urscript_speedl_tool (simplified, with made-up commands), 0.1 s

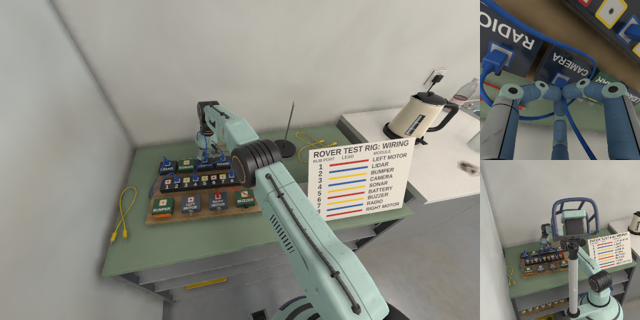R -165 627 610, -19 98 0, -97 -19 -15, 3, tips 0 -6 133, 11 6 133, -9 5 133. Base. Camera 1554, 0 73 68, 100 0 0

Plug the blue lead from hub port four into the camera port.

speedl(in_tool([0.000, 0.000, 0.000, 0.00, 0.00, 0.00]), a=5)
rq_move(255)
set_thumb([0.000, 0.000, 0.000])
set_index([-0.001, -0.010, -0.002])
set_middle([0.015, -0.001, -0.002])
set_base([0.000, 0.000, 0.00])
